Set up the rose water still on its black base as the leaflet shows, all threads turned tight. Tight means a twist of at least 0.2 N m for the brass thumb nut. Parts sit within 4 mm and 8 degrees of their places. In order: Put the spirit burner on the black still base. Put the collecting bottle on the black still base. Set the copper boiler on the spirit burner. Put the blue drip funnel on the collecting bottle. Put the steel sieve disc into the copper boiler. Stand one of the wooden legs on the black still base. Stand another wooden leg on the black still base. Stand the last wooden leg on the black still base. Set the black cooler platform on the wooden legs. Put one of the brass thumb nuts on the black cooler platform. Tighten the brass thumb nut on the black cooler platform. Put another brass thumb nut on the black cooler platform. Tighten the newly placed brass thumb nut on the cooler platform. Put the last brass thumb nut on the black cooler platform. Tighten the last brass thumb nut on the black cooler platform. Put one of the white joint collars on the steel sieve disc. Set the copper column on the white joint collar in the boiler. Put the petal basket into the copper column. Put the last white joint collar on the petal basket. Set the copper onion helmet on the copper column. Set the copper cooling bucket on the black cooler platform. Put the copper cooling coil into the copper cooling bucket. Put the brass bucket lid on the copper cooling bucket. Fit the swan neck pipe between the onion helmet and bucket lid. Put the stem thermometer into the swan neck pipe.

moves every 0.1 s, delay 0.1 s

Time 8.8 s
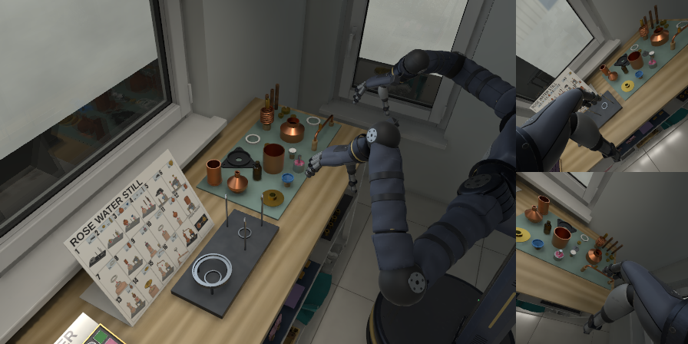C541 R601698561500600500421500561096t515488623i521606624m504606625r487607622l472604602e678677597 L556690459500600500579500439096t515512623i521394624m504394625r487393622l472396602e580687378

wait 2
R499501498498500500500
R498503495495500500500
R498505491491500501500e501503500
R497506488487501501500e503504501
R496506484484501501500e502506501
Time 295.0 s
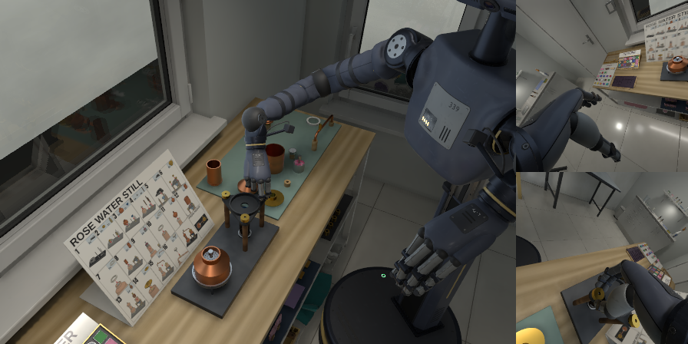C541 R509724481500600499512499401020t510527624i525563625m506561625r490542556l478542551e557677562 L573637353500600500594500534096t515512623i521394624m504394625r487393622l472396602e654635329

Rt503496499i500504500m500507500r500500503l500499504
Rt504498500i500503500m500508500r500499503l500499503
Ri499502501m500507501r500498507l501498505
Rt502501501r500500504l500500503
R500501500501499501500r500500504l500500503
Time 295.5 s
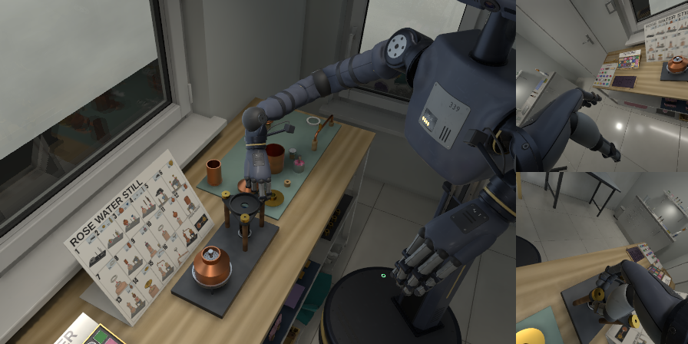C541 R509724481500600499512499401029t514524624i524568625m507568624r490540562l478540555e557677562 L573637353500600500594500534096t515512623i521394624m504394625r487393622l472396602e654635329

R500501500501492501500m499504502
R499501500500483500500r500500502l501500502
R499501499500476499500r500500502
R500500499500472500500m500499500
R500499500500470500500m501497500r500499501l500499501
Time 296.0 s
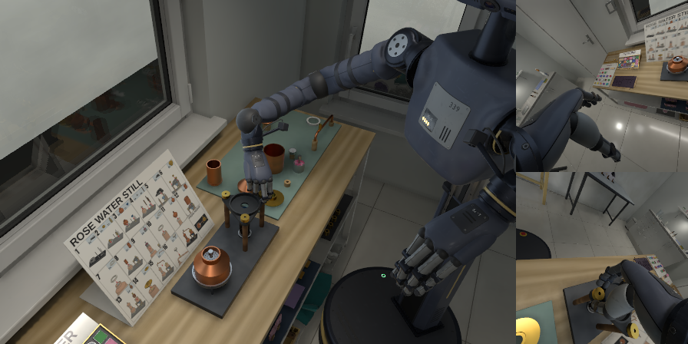C541 R509725481500600500539500408030t514525625i524568626m506572626r490541565l479540558e552676556 L573637353500600500594500534096t515512623i521394624m504394625r487393622l472396602e654635329

R500500501501470500500m501497499
R500500500501470500500
R500500499500470500500
R500499499500474500500
R500499500501479500500
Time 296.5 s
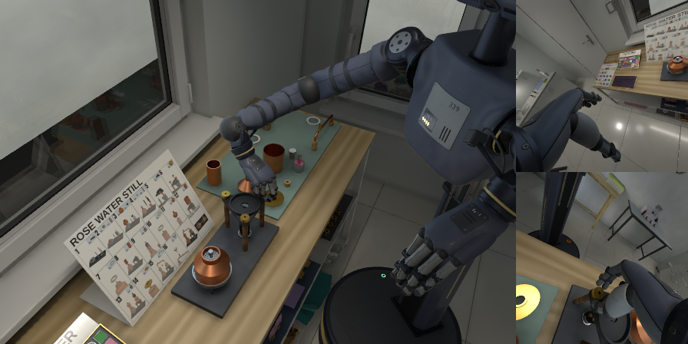C541 R509724481500600500583500444028t514525625i524568626m507569625r490540566l478539559e543674544 L573637353500600500594500534096t515512623i521394624m504394625r487393622l472396602e654635329

R500500501501488500500
R500500500500496500500
hold
hold
Rt501505500i500495500m500496500
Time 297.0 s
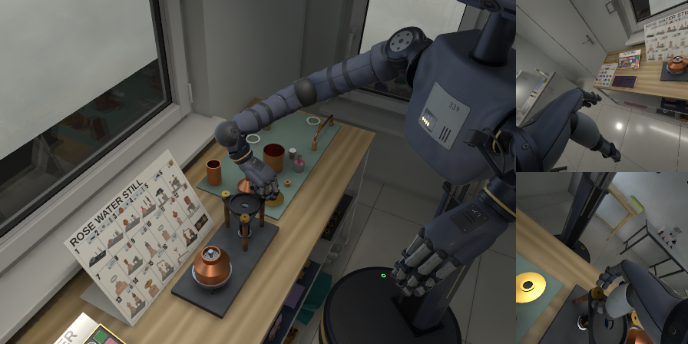C541 R509724481499600500590500457028t514525625i524568626m507569625r490540566l478539559e541673541 L573637353500600500594500534096t515512623i521394624m504394625r487393622l472396602e654635329

Rt501506500i500494500m500495500
Rt500505500i500494500m500495500
Rt500500499i500498500m500495500
Rt500500499i500499499m500495500
R500501501500501499500m500495500
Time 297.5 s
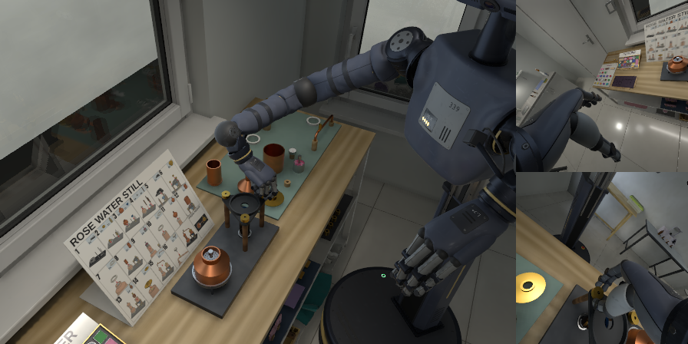C541 R509724481500600500590500457020t515528624i524564626m507561625r490540566l478539559e541673541 L573637353500600500594500534096t515512623i521394624m504394625r487393622l472396602e654635329

R500500501500506499500i500498499m499500500
R500500501500512500500t501513497i499491498m499495497r500500499l501500499
R500500501500516501500t503524493i498487497m499490495r500500497l501500497
R500500500500519500500t504524492i498487496m500489495
R500500500500521500500t505525491i498486495m500488495r500500497l501501497
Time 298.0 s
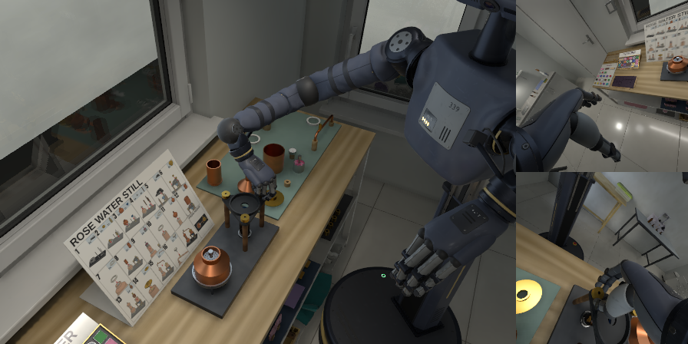C541 R509724481500600500578500437016t512530624i524561626m506560625r490540563l479539557e545675546 L573637353500600500594500534096t515512623i521394624m504394625r487393622l472396602e654635329

R500500500500521500500t507528490i497485495m499486494r500500497
R501500500500521500500t508531487i496484494m499485493l501501498
R501500500500521500500t509534485i496483493m499484491r500500497l500500498
R500500501500520500500m499484492l500500498
R501500500500520501500t511534485r500501497l500500498
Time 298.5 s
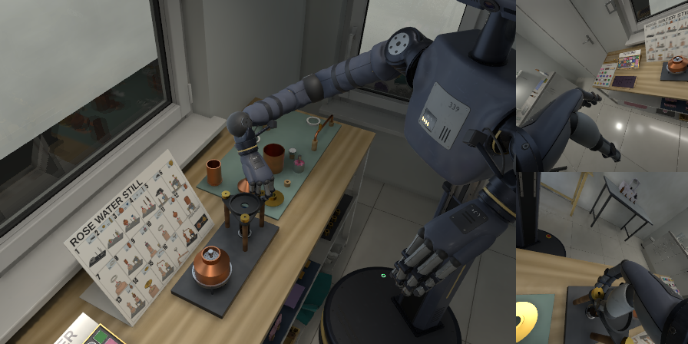C541 R509724481501600501547500412014t510531624i524560625m507560625r490540559l479540553e551677554 L573637353500600500594500534096t515512623i521394624m504394625r487393622l472396602e654635329

R501500500500521501500l500501498e512498517
R501500500499521500500
R501500500499518500500t513534485r500501499l500501499
R501499500500515500500
R501499500500509500500
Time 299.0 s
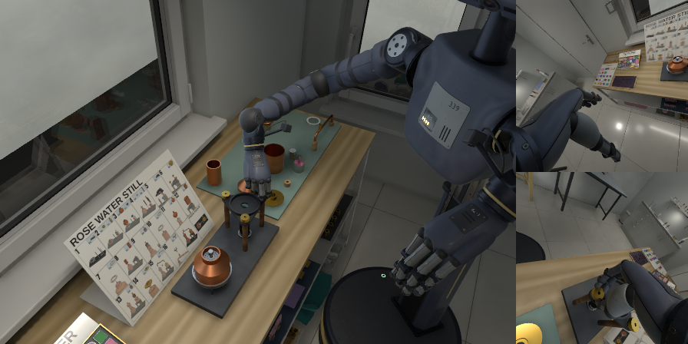C541 R509724481500600500514500401013t508531623i525560625m506559625r490541557l478541551e557676561 L572637353500600500594500534096t515512623i521394624m504394625r487393622l472396602e654634329

Rt516533485i496483493r500501499
hold
Rt518533485r499501499
Rt514526490i496487495m499488494
Rt505509498i498495498m500496498r501500500
Rt500499500i500501500m500501500r501500500
R501500500t500498500i500502500m500502500
R501500500t501497500i500503500m500503500
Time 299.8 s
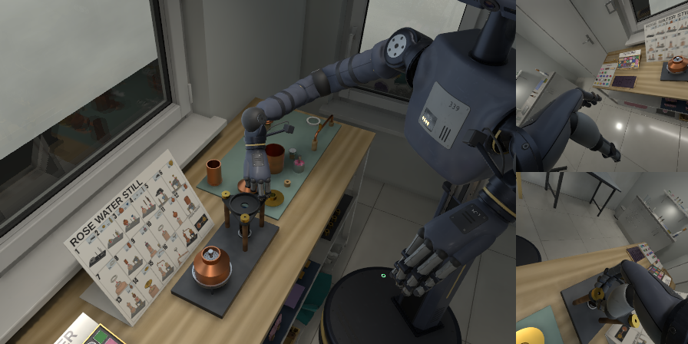C541 R509724481500600500512500401016t507529623i525561625m507560625r491542556l478541551e557676562 L573637353500600500594500534096t515512623i521394624m504394625r487393622l472396602e654634329

Rt501497500i500504500m500504500
Rt505493500i500508500m500511500r499499504l500500503
Rt507493501i499507500m500512501l500499503
Rt506497501i499504500m500511501r500498507l501498506
Rt503501501m499507501r500499505
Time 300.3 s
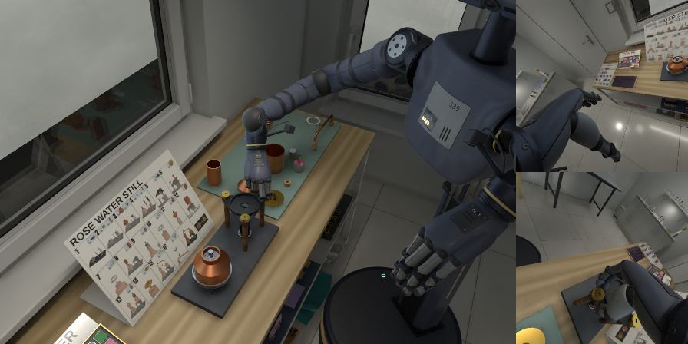C541 R510724481500600500511500401034t513521624i525570625m507570624r490541560l478541554e557676562 L573637353500600500594500534096t515512623i521394624m504394625r487393622l472396602e654634329

Rr500499505l500500503
Rm499502501r500500502l500500502
R499499500m499501501
R499493500m500500501r500500501
R497485500m500499501l500500501
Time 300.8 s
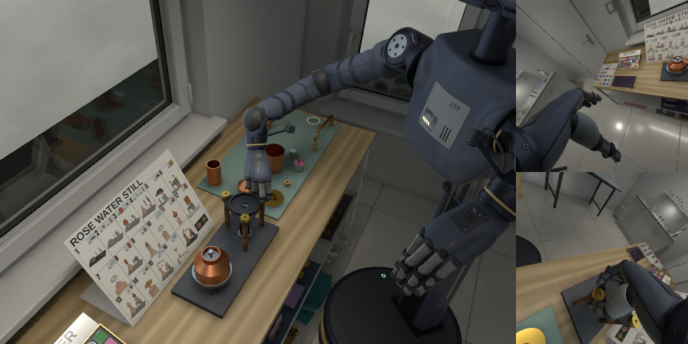C541 R510724481500600500512500401034t514523625i524570625m506575626r490540565l479539559e557676562 L573637353500600500594500534096t515512623i521394624m504394625r487393622l472396602e654634329

R490479500500501500500m500497500
R482477499500503500500m500497500
R469486498500505500500m500497499
R458497498500506500500
R456502498500506500500
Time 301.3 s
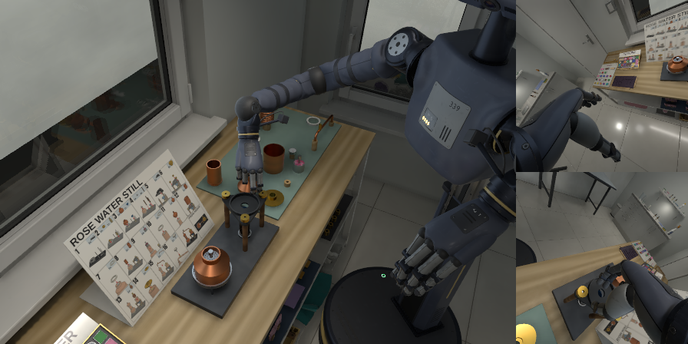C541 R499715481500600500506500400032t514523625i524570625m506571625r490540566l478539560e550674557 L573637353500600500594500534096t515512623i521394624m504394625r487393622l472396602e654634329

R460502499501506500500
R471501499501505500500
R482500500500503501500
R491500500
hold
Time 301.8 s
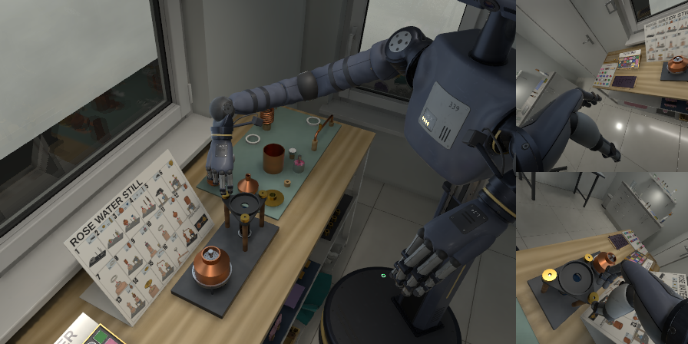C541 R482716480501600500497500400032t514523625i524570625m506570625r490540566l478539560e544672548 L573637353500600500594500534096t515512623i521394624m504394625r487393622l472396602e654634329

R500500500
hold
R500501500
R500506500
R501511500
R501515500
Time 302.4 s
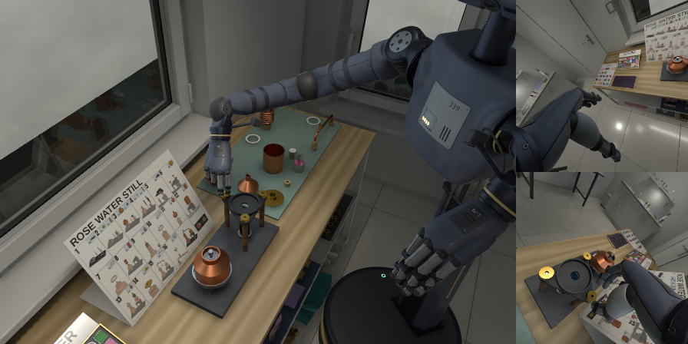C541 R482717480500600500498500400032t514523625i524570625m506570625r490540566l478539560e544673548 L573637353500600500594500534096t515512623i521394624m504394625r487393622l472396602e654634329

R500516500
R500514500
R500510500
hold
hold
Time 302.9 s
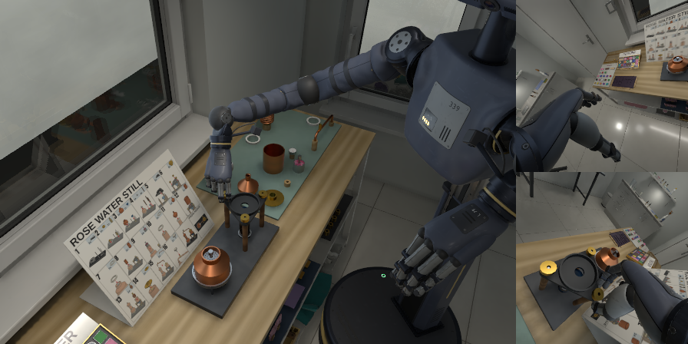C541 R482724480500600500497500400032t514523625i524569625m506570625r490540566l478539560e545675547 L573637353500600500594500534096t515512623i521394624m504394625r487393622l472396602e654634329

Ri499501501
Ri499502501
R500504501t501505499i500498500m500496500
R500504501501501500500t501506500i500496500
Rm500495500
Rt500499500i500495500m500495500
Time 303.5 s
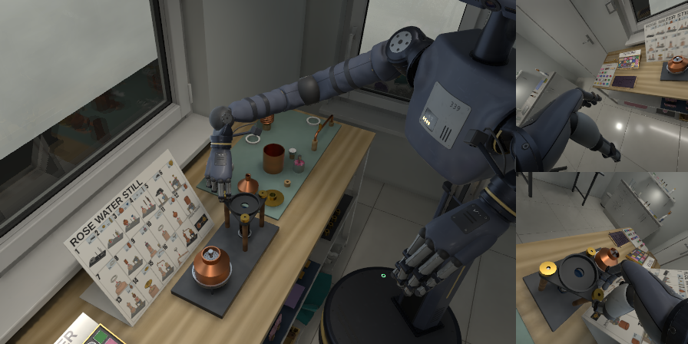C541 R482723480500600499497499400026t515526625i524568626m506566625r490540566l478539560e545675547 L573637353500600500594500534096t515512623i521394624m504394625r487393622l472396602e654634329

Ri500494500m500495500
Ri500494500m500495500
Ri500494500m500495500
Ri499493500m501500500
Ri499492499m500501500
R500505503501505500500i499491499
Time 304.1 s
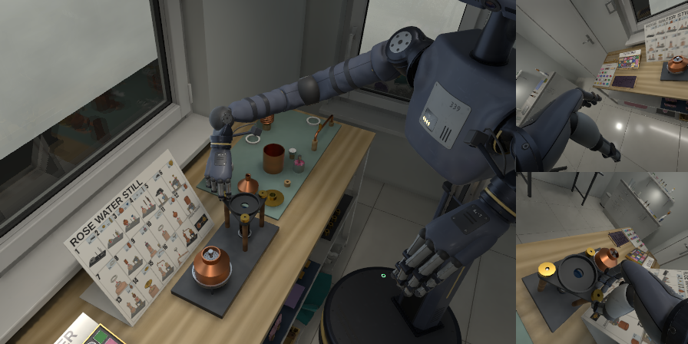C541 R482723479500600499497499400023t515524625i524562627m507561626r490540566l478539560e545675547 L573637352500600500594500534096t515512623i521394624m504394625r487393622l472396602e654634329

R500505503501511500500t501508499i499493498m500496499
R500502502501516500500t501510498i499496498m500494498r500501498l500500498
R500502502501519500500t501510498i499495498m500494498r500500497
R500501502500521500500t502510498i499494498r500500497l500500497
R499501502500521500500t504511498m499493497r500500497
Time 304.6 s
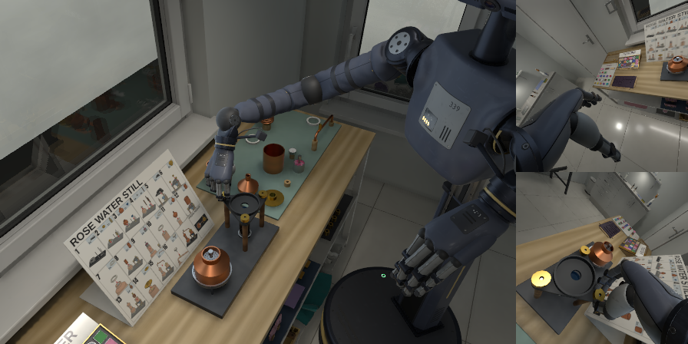C541 R482724480500600500471500404018t513527624i524557625m507561626r490540564l478539558e550677551 L573637352500600500594500534096t515512623i521394624m504394625r487393622l472396602e654634329

R499501502500521500500t505512497i498494497m499492496
R499501502500521501500t506515496i498492497m499489496r500501498l501501499
R499501502501521501500t507516496i498491497l501501499
R498500503501521500500t503515496i498492498m500487495
R497501503500519500500t502516496m500486494r500500499l500500499
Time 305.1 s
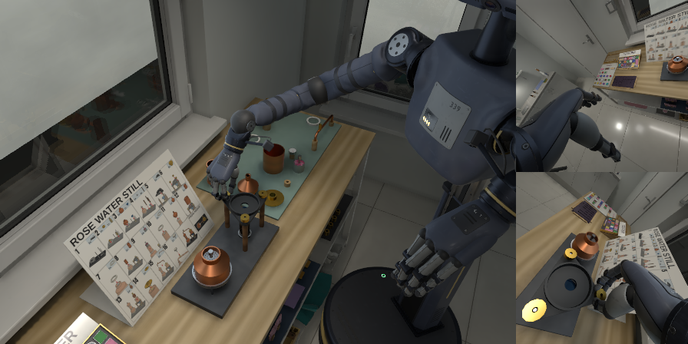C541 R483724479500600500437500422014t516529624i524554625m506562626r490541561l479540555e554680554 L573637352500600501594500534096t515512623i521394624m504394625r487393622l472396602e654634329

R497501504500516500500t502517495m499485493
Rt504519494i498493497m499484493l500500499
R497501504501503500500t505520494r500501499
Rt506521493m499483492l500500499
Rt506523492i497493497m498482492r499501499
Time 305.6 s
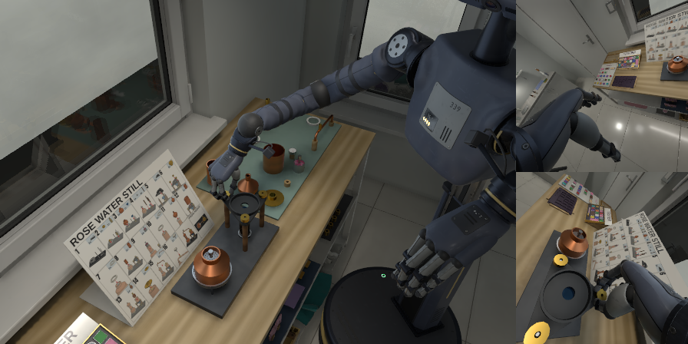C541 R482724479500600500424500435014t514529624i524553624m507562626r490542560l479540554e555682553 L573637352500600501594500534096t515512623i521394624m504394625r487393622l472396602e654634329

R499500501500500500500
Rt506524492i497492497m499481491r500500499
Rt507526491i498491497m499480491r500500499l500501499
hold
R499501502t507528489i498490495m497480490r500501499
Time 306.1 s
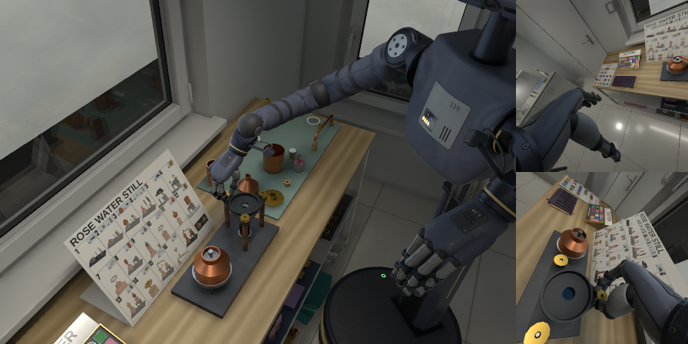C541 R483724479500600499425500434013t513529624i523553625m507562626r490542558l478541553e555682553 L573637352500600500594500534096t515512623i521394624m504394625r487393622l472396602e654634329

R500500500500500500500t508529488m498479489
hold
R498500503t503526489i499496499m504477488r500500499l501500499
Rt503527489i500498500m506476487
hold
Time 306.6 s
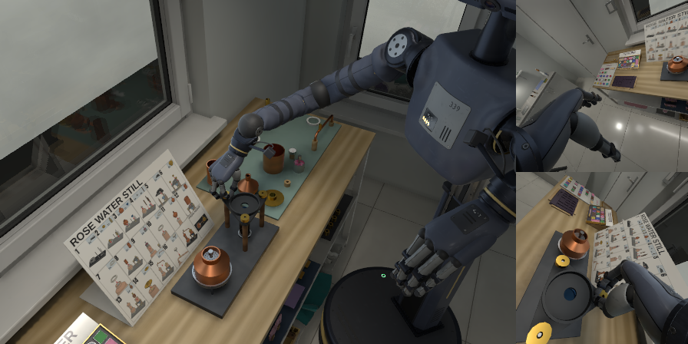C541 R483724478500600499425500434005t518534623i522547622m504562626r490543558l478541552e556682553 L573637352500600500594500534096t515512623i521394624m504394625r487393622l472396602e654634329

Rt501528487i499497498m500474485r500500499
Rt500526489i499497499m499475486l500501499
R497500503t500513496i500499500m500487495l500500499
R496501506501502500500t501500500i501500500m499500500r500500501l500500501
R496501507t500499500i500502500m499502500r500500501
Rt500498500i500503500m500502500
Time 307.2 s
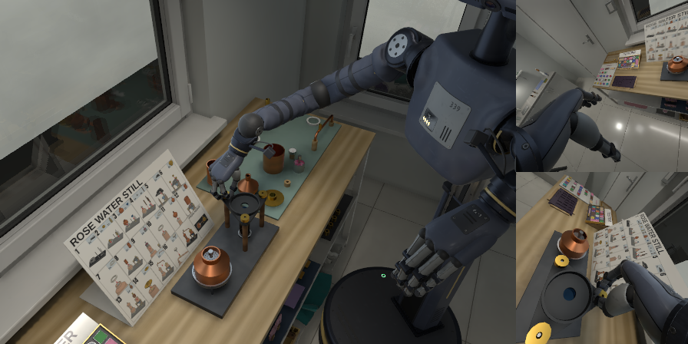C541 R483724479500600500424500435007t518534623i523547623m505564627r490542557l478542552e556682553 L573637352500600500594500534096t515512623i521394624m504394625r487393622l472396602e654634329

Rt500496500i500504500m500502499
Rt499490501i502515502m500506499r500500502l501499502
Rt497489501i502520503m501506499r500498504l500498503
Rt497490501i502522503m501503499r500500504l500500503
Rt498499501i499513501m501499500r500501503l500500503
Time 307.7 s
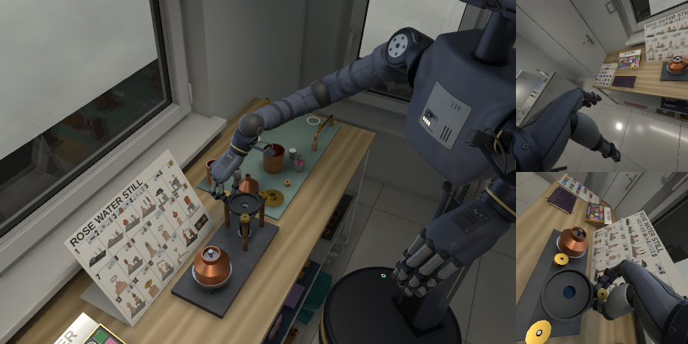C541 R482724480500600500424500435029t516524624i525565625m506571626r490541561l478540555e556682553 L573637353500600500594500534096t515512623i521394624m504394625r487393622l472396602e654634329

Rt499503500i499502500m500498500r500500502
Ri499496500r500500502l500500502
R500499500
R499500501500495500500r500500502l500500501
R500501501500488500500i500499500
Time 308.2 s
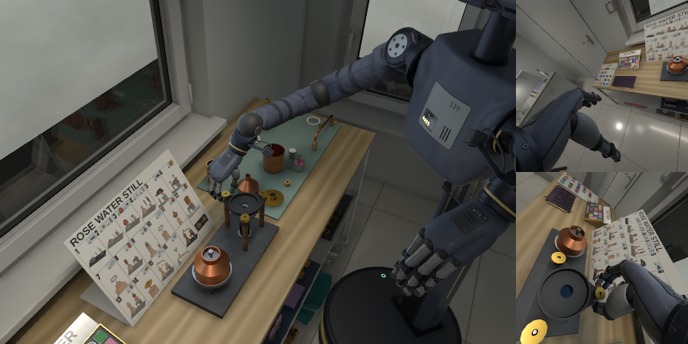C541 R482724480500600500425500434029t515525624i524569625m506569626r490542564l478541558e555681553 L573637353500600500594500534096t515512623i521394624m504394625r487393622l472396602e654634329

R500500501500481500500r500499501
R500500500500475500500l500499501
R500499499500474500500r500499501
R500500500500477500500l501499501
R500500500500485500500
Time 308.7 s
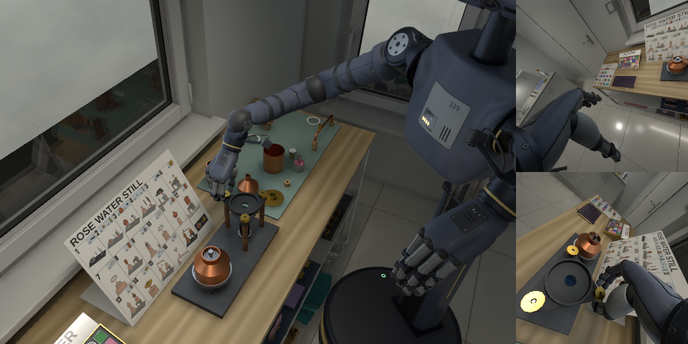C541 R482724480500600501456500410028t515525624i524568625m506569626r490541566l478539559e550677553 L573637353500600500594500534096t515512623i521394624m504394625r487393622l472396602e654634329

R500500500500494500500
hold
hold
Rt500504500i500495500m500494500
R499500501
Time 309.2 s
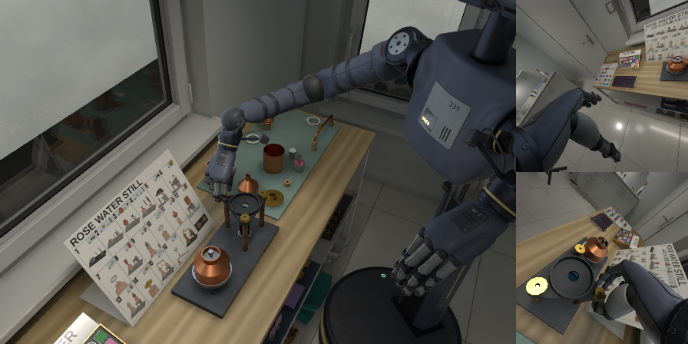C541 R482725480500600501465500406026t515526624i524567625m506567626r490541566l479539559e550677552 L573637353500600500594500534096t515512623i521394624m504394625r487393622l472396602e654634329

Rt500504500i500495500m500494500
Rt500499500i500495500m500494500
Ri499500500m500494500
Rt501512497i499494498m500494497r500500499l500500499
R501500501500506500500t502526491i498488495m500489493r500500497l500500497
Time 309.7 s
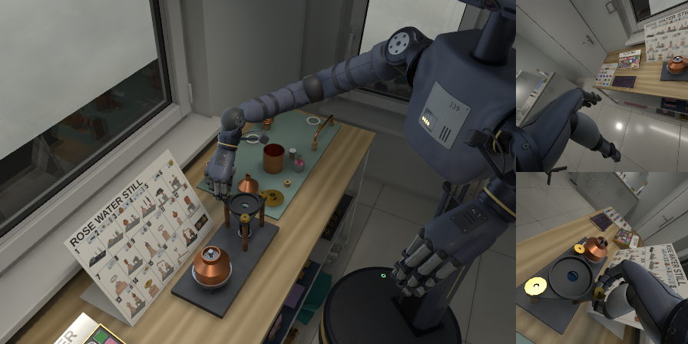C541 R481724480500600500465500406019t515528624i524563625m506561626r490541566l479539559e550677552 L573637352500600500594500534096t515512623i521394624m504394625r487393622l472396602e654634329

R501500501500512500500t504535486i498483494m499484491
R501499500500517500500t504526491i498487496m499487494r500500497l501501497
R500499500500521500500t505522492i498489496m499488494r500500497
R500499500500522500500t507525490i497488495m500487493l501501498
R500499500500522500500t509529488i497486495m499485492r500500497l500500498
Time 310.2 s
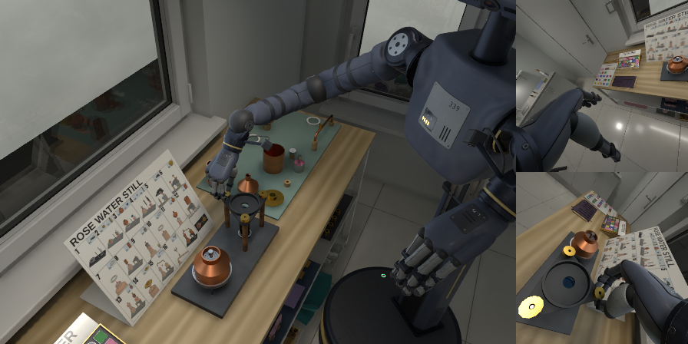C541 R482725480500600501437500423016t510531623i524561625m506562625r491541561l479540555e553679554 L573637353500600500594500534096t515512623i521394624m504394625r487393622l472396602e654634329

R500499501500522500500t511532486i497485494m499482491l500500498
R500499500500522500500r499500497l500500498
R501499499500520500500t513530487i496484493m500486493l500501498
R501499499500516500500t515530487r500501498
R501499499500510500500
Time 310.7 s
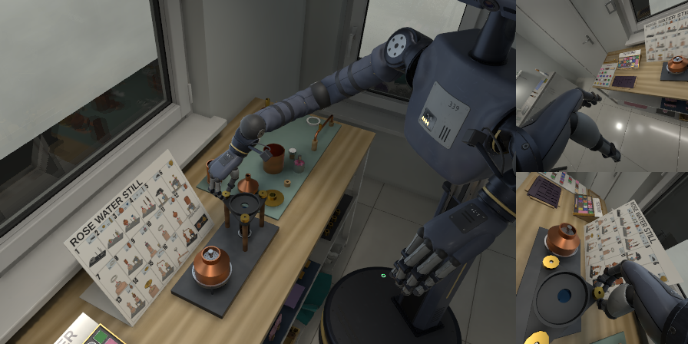C541 R481725481500600500413500451013t507532623i526561625m507560624r490541557l479541552e557684552 L572637353500600500594500534096t515512623i521394624m504394625r487393622l472396602e654634329

Rt518531486r500501499l500501499
hold
Rt519531486i495483493r499501499
R502500498
Rt517528487i496480492m499491496r500502499
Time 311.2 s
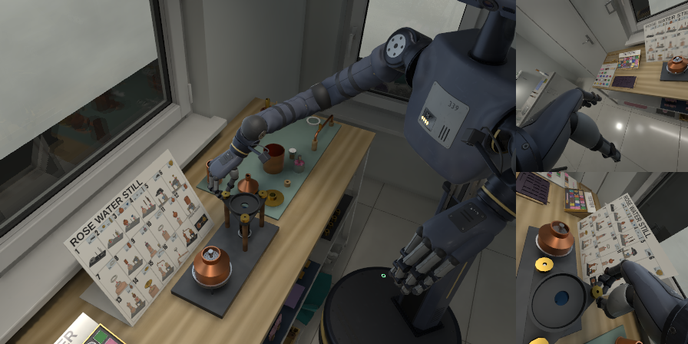C541 R481725482500600500411500454006t511535622i524563625m506550620r490542556l478542551e557684552 L572637353500600500594500534096t515512623i521394624m504394625r487393622l472396602e654634329

R503499495t516528487i497478491m500501502
Rm500505504
Rt514524489i496480492m500504502
Rt506510497i497492498m500499499
R504499493t499499500i499501500m500497497
